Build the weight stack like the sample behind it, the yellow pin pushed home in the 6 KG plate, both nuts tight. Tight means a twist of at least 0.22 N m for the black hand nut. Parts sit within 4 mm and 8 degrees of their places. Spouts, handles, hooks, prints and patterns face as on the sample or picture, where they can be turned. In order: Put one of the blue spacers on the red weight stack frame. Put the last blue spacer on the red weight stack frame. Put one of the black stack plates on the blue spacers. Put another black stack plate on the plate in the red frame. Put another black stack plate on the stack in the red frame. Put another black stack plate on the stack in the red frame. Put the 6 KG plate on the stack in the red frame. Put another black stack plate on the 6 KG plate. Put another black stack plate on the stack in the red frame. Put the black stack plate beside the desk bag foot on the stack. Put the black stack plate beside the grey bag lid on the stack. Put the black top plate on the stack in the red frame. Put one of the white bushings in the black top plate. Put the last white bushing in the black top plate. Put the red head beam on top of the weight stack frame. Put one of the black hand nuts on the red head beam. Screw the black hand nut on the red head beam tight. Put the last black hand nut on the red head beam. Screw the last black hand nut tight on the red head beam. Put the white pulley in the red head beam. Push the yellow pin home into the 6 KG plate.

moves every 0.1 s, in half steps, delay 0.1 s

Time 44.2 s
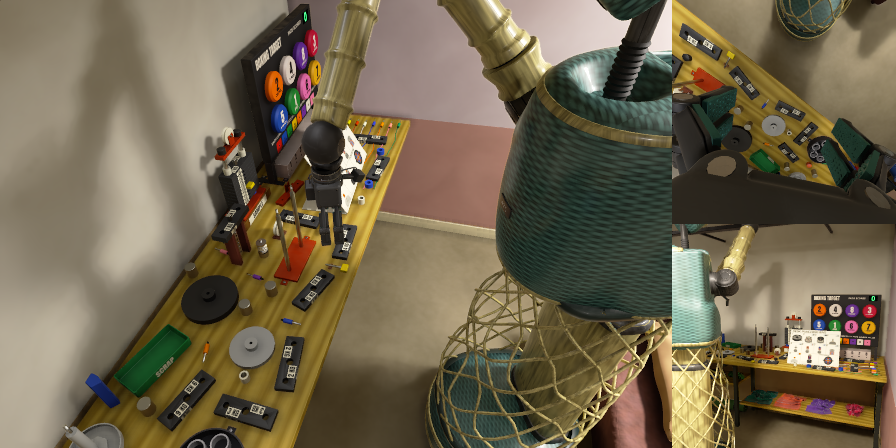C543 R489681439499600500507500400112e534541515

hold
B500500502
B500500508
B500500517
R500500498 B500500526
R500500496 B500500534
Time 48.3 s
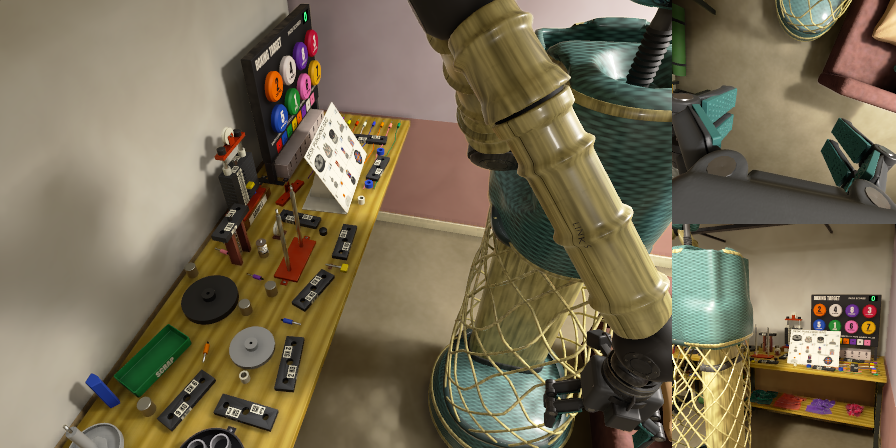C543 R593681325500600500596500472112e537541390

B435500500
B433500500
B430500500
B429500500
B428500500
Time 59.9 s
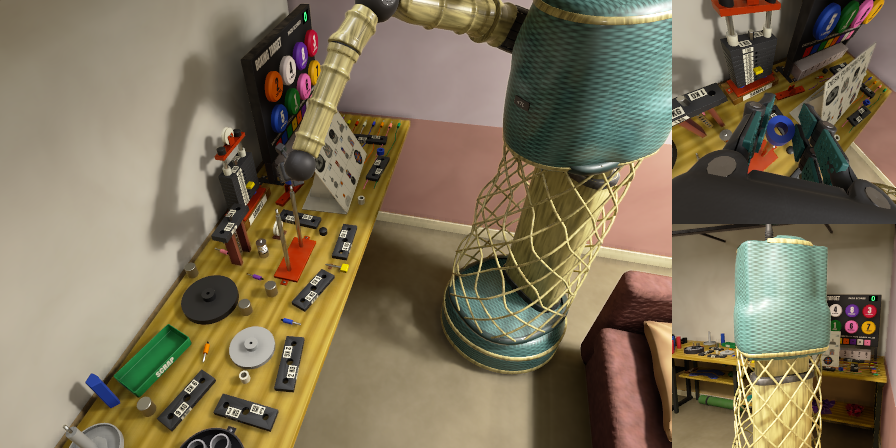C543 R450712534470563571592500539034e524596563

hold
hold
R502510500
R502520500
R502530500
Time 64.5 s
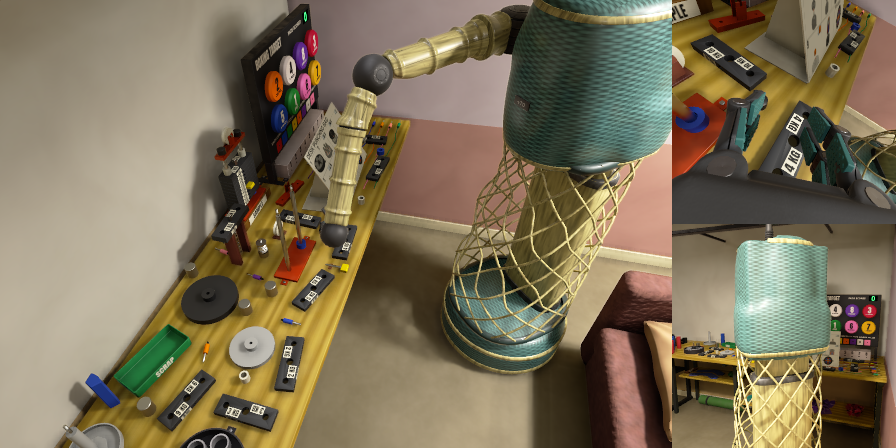C543 R485776539496563577600501504058e519641554

R571494615500520498500e473458569
R567494617500518498500e475462571
R565496617502518498500e476470575
R559496617502516498500e479472573
R558498621500516498500e483474571
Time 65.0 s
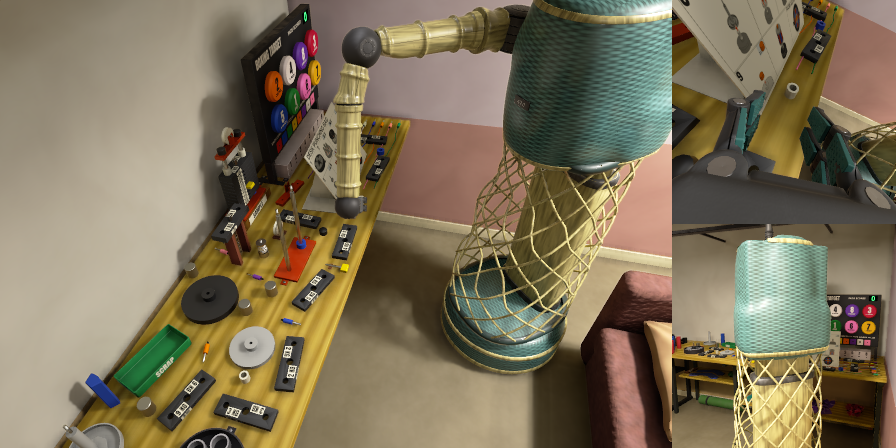C543 R503775568509564577599501487058e512630572

R554496619500516500500e484474575
R554498623502516500500e486480577
R548496622500516498500e488480580
R546496624500516498500e490482584
R542496624502516500500e492486588
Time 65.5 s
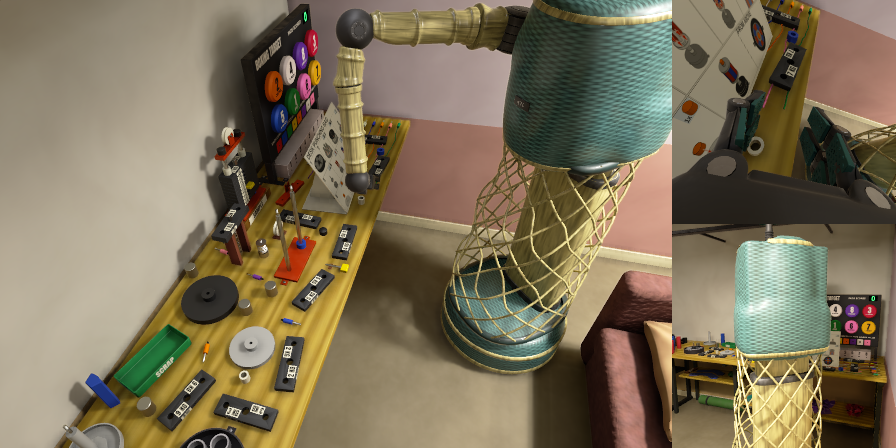C543 R518774600520564574597500474058e509623592

R538496624502516500500e494490590
R534496626500516498500e498490590
R530498628500518498500e502490592
R526498625500518500500e507492600
R522498625500518500500e511492603
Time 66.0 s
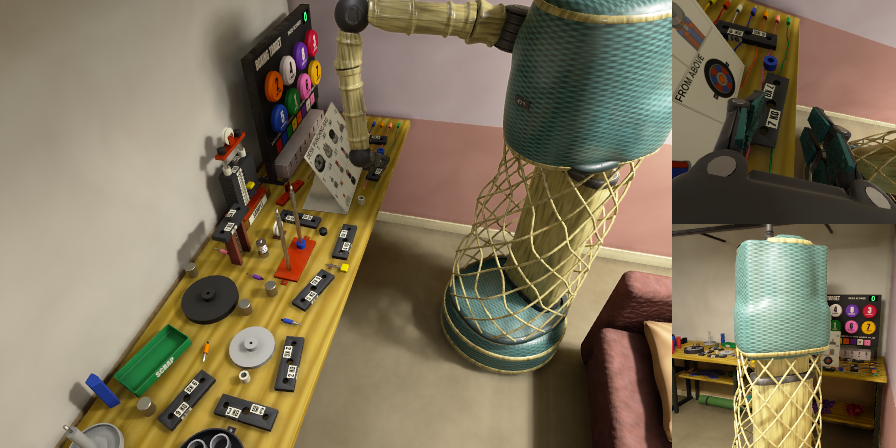C543 R528774634532563571591499459058e508620616

R522500627502516500500e513496599
R518502627502516500500e516498593
R514508623502516500500e518502589
R513516613500516500500e520514587
R508522588500512500500e515518563
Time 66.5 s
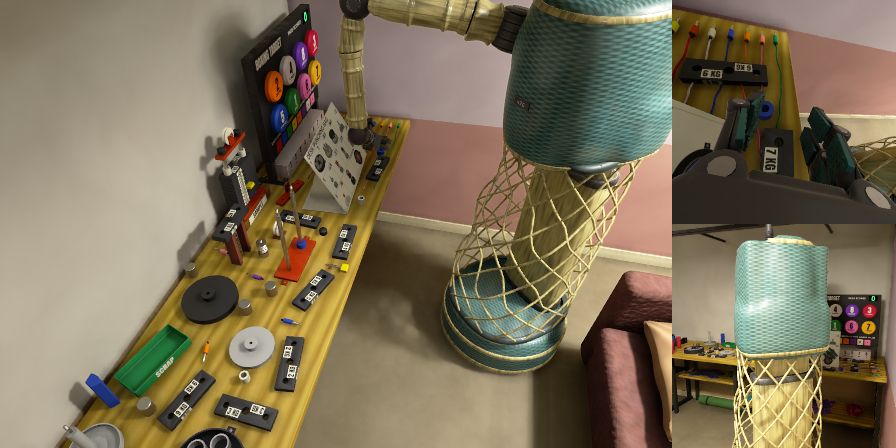C543 R533775668543563564584500445058e512619643

R506524552502508500500e506524532
R501518522e501518512
hold
hold
hold
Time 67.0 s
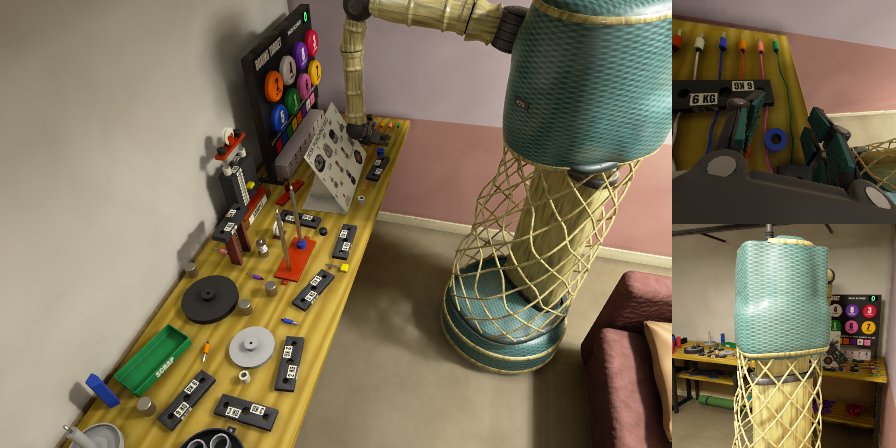C543 R534780682547563562579500439058e515624653

hold
hold
R500514498
R502530498
R502542498
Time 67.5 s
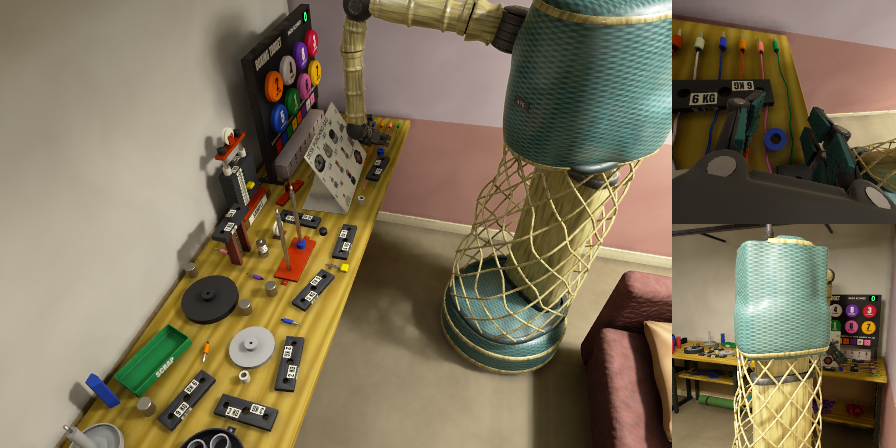C543 R534781682547563562580500440058e514625653

R498544498498500502500e496542498
R500536500e498532500
R502524500e498522498
R502512498e500514502
hold
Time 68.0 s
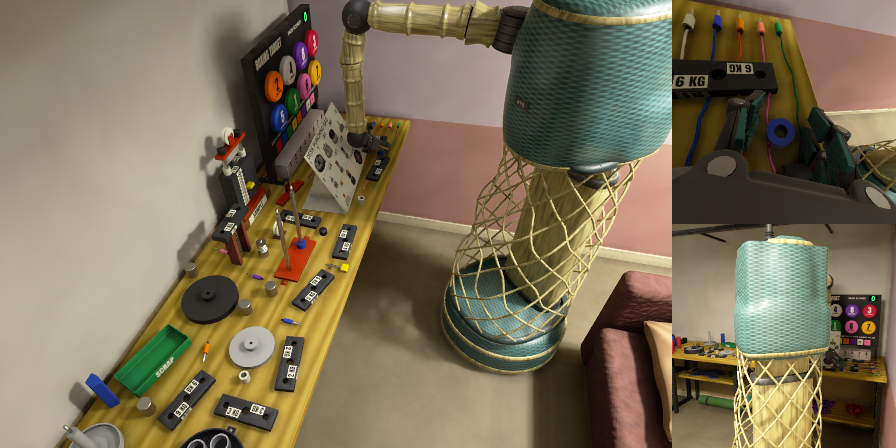C543 R535791682547563561580500439058e513635651

hold
R500498500500500500460
R500498500500500500460
R500498498500500500460
R502498498500500500465
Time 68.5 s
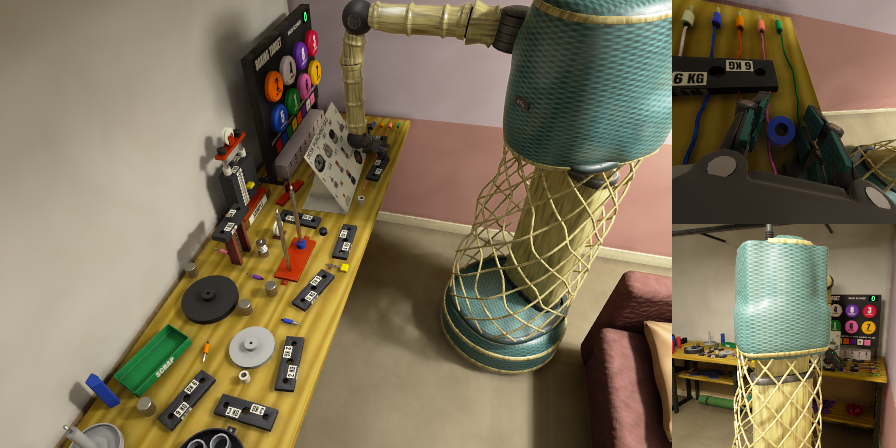C543 R534792682547564561580500439035e513635651

hold
R500500500
hold
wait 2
R500482496
R495462488500496500500
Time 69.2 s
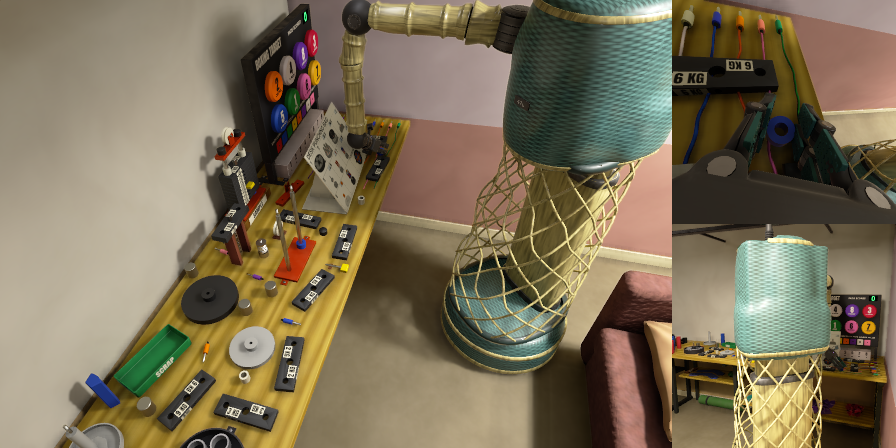C543 R534792681547564561580500439033e513635651

R484440459500490500500e495444472
R473428429502482500500e491436445
R463426404502476500500e490434425
R455434390502472500500e488444407
R451442386502472498500e491452403
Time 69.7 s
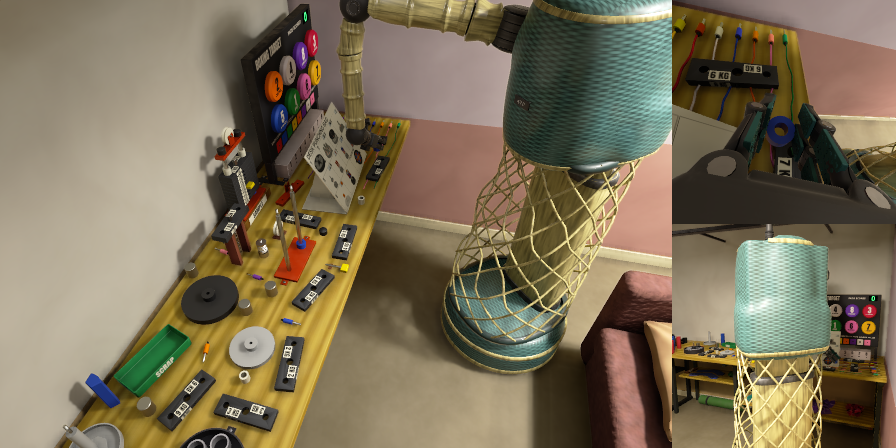C543 R529777668538564566587500450033e511621641

R451448384500472498500e494456406
R454450382500474500500e500456412
R454452382500474500500e504458414
R454452382500476500500e506464416
R455450384500476500500e510462420
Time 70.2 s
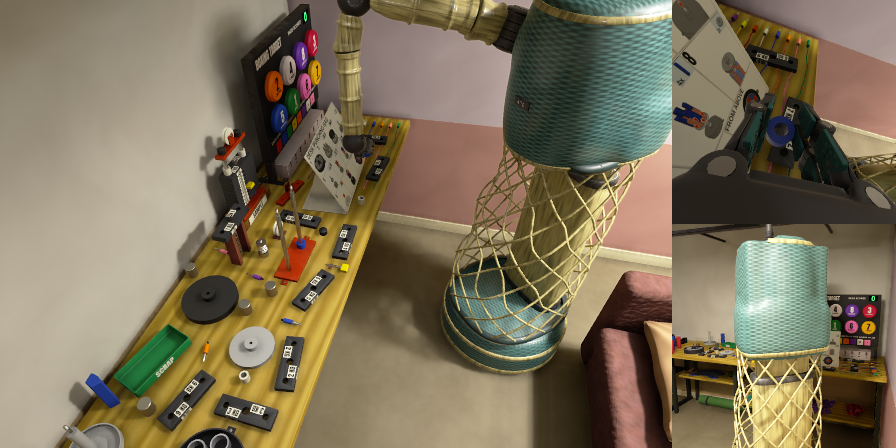C543 R515762637520564574596500474033e510608617

R453448384500476500500e514462427
R453448384500478500500e518462427
R455448386500480500500e517466433
R453446384500480500500e519468437
R453446386500478500500e521470439
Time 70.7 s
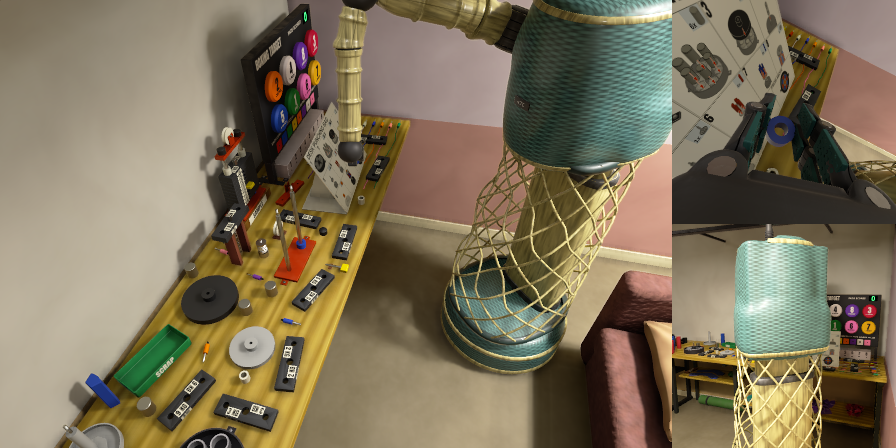C543 R503748606504564577600500495033e514598596

R451446386500478500500e521474441
R451446388500480500500e523474441
R449446387500480500500e523478445
R447448389500478500500e523482447
R445446389500478500500e520486449
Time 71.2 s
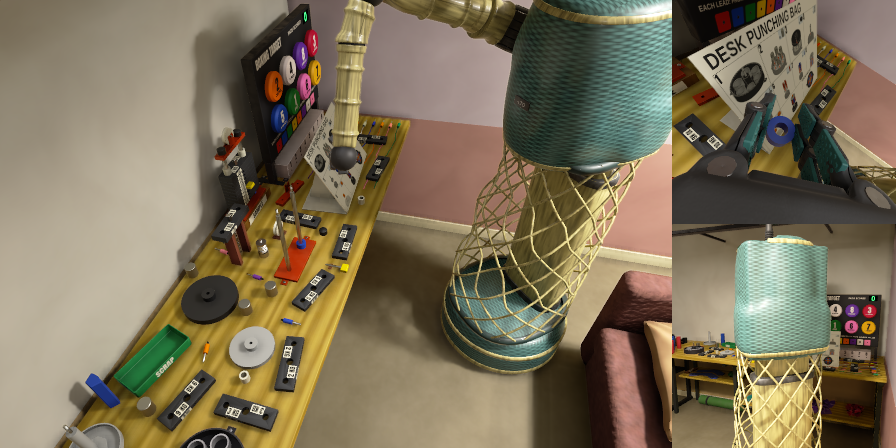C543 R489733575489563577599500514033e520591580

R441448387500476502500e520490451
R437450389500476502500e520494451
R435452393500476500500e518500453
R433452393500474500500e516504455
R429456395500472502500e516506457
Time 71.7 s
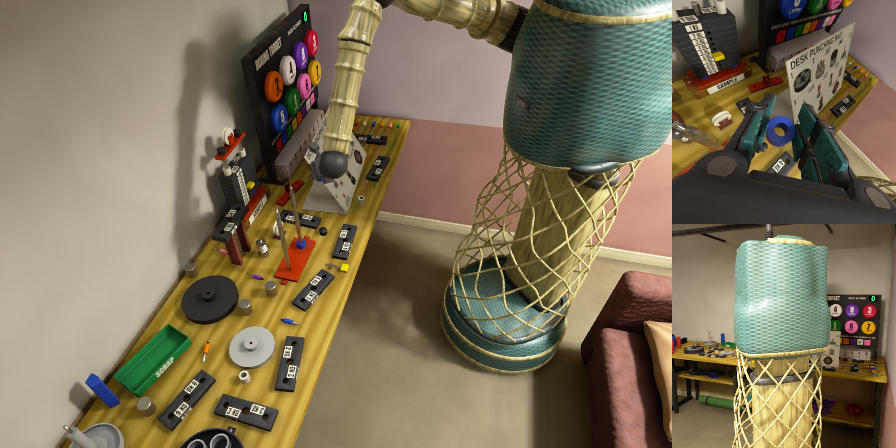C543 R472719545474563573594499535033e525589567

R425460394498470502500e512514457
R421466396498470502500e510522458
R419472400500470500500e508530458
R422488408500472500500e504540460
R432504423500474502500e500546466
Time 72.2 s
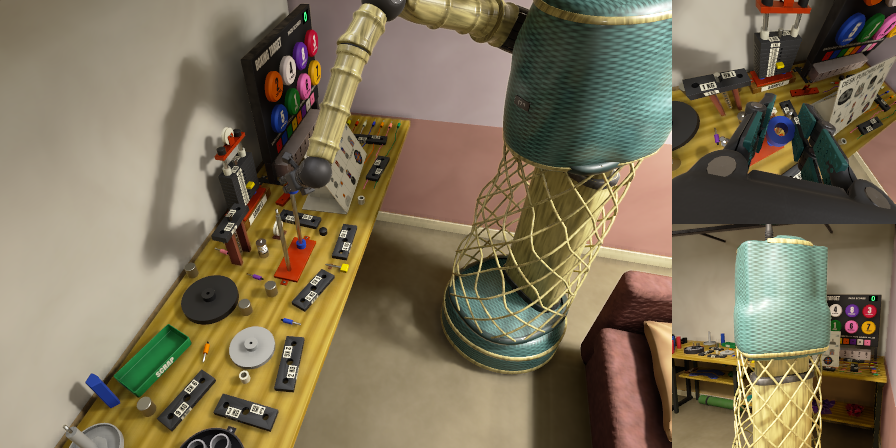C543 R452709517456564564582499557033e528594555

R456520452500482502500
R477528479498490502500
R492520496
hold
hold
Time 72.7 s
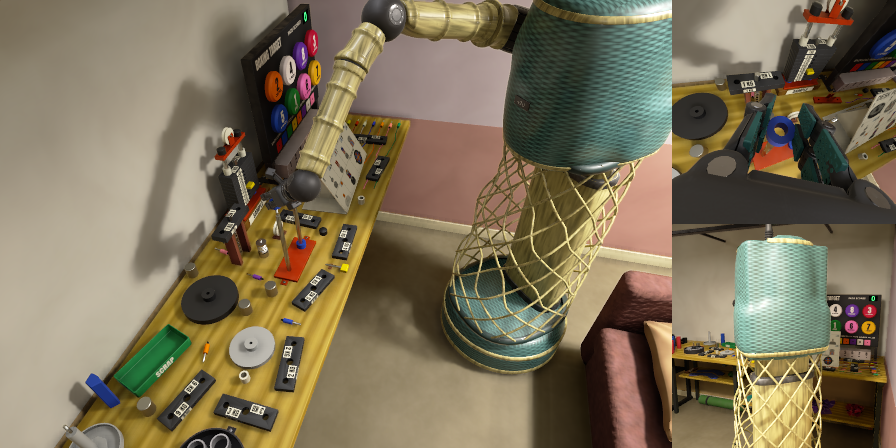C543 R441713505448563557574500568033e527603550

R500500500
hold
R500510500
R500520500
R500530500502500502500
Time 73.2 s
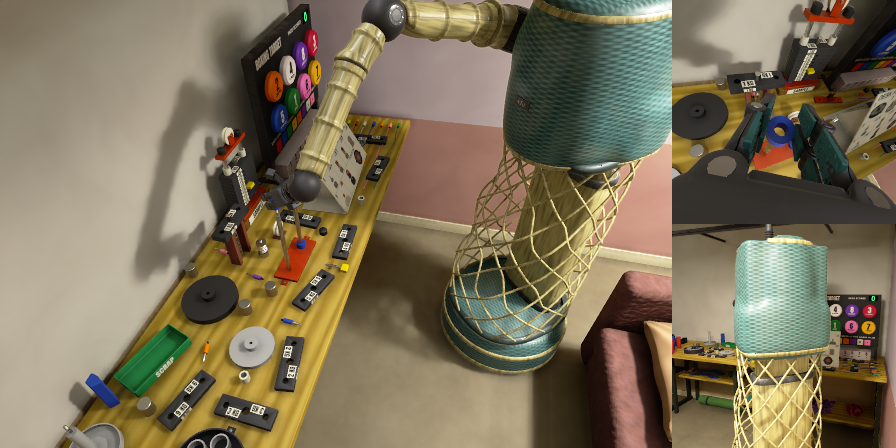C543 R441713505448564557574500568033e527604549

R500534498
R500538498
R500540500e492534498
R500544502
R502556502
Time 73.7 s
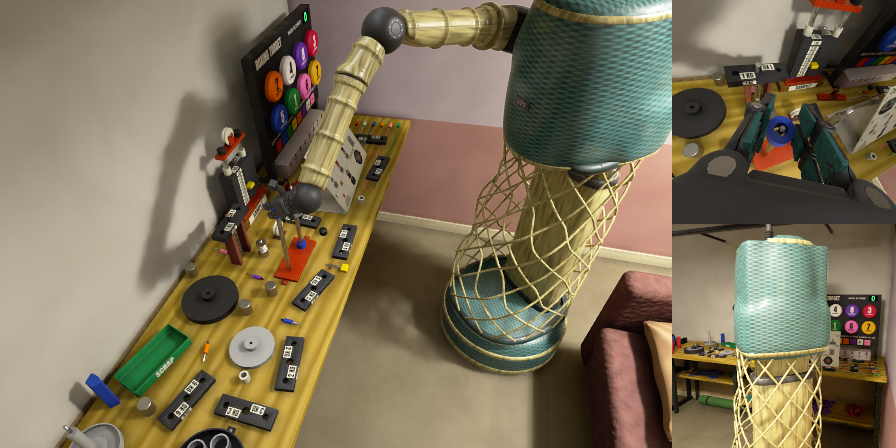C543 R441723505447563557574500568033e526611547

R500570500
R500584500
R500590500e494578490
R502592500
R500590502
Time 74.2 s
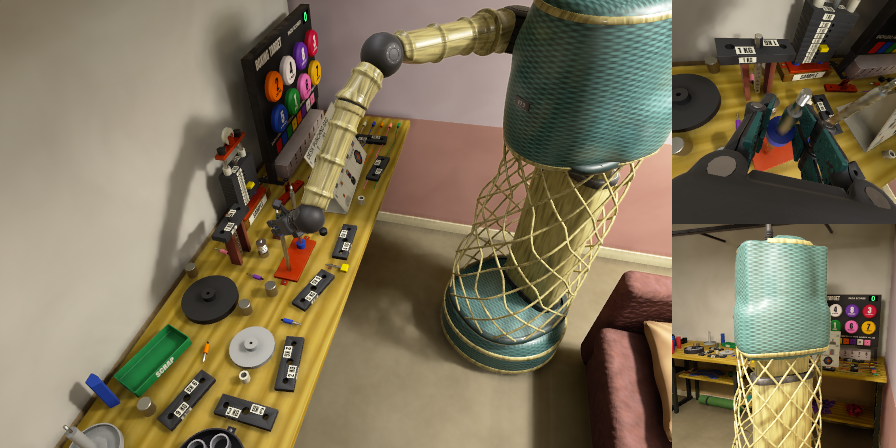C543 R441743505448563558574500567033e525627544

R500588500
R500590500e506586494
R500592500
R502592500
R502590500
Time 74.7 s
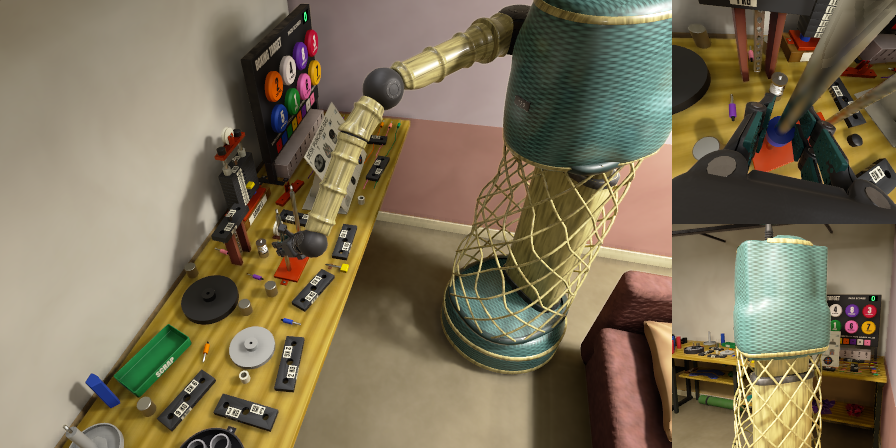C543 R441767505448563558574500567033e527651541

R500578500
R500564500
R500544500
R502526500
R500510500
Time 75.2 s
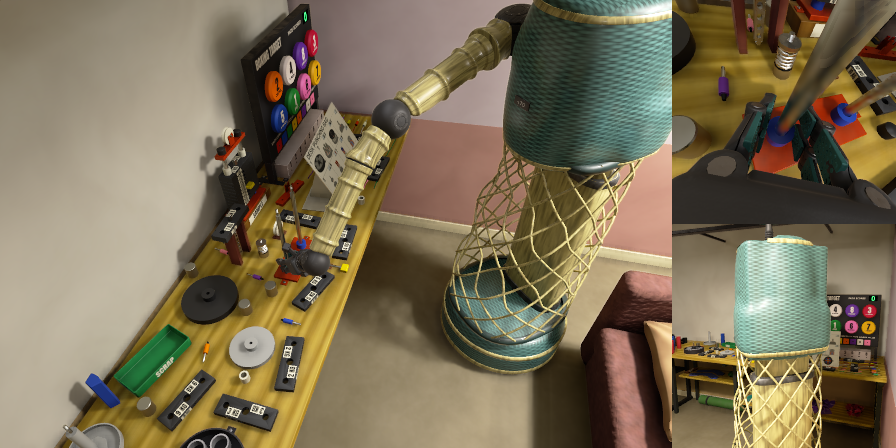C543 R441787505447563558574500567033e533672539

hold
hold
R500502500500500500510
hold
hold
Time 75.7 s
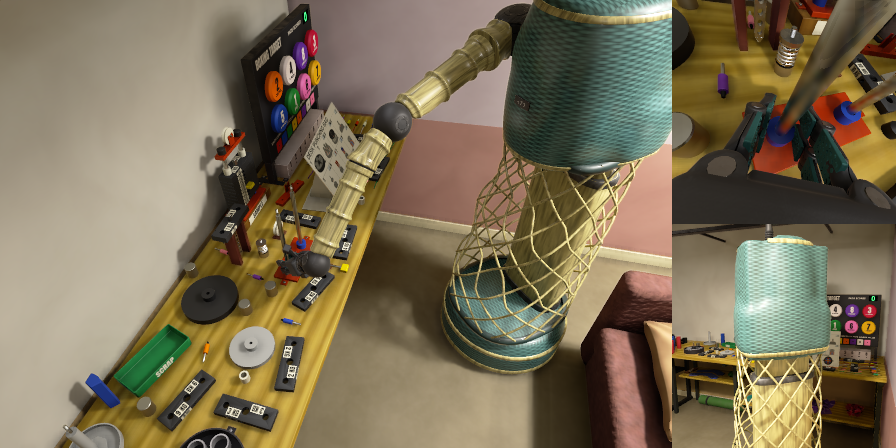C543 R441788505447563557574500568033e533674539

hold
R502498500
R513492489
R527482473e498476492
R548462452
